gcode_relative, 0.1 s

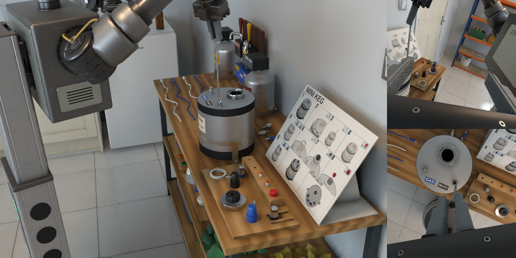R 541 -98 457, 24 8 -97, 32 -95 0, 12. L 376 229 487, -4 -99 -11, -100 3 7, 110. Camera -233 -1286 833, 44 78 -45, 86 -51 -5

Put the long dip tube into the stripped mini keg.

T1 G91 G1 X3.4 Y2.9 Z-5.1 A0.0 B0.0 C0.0 S8.7
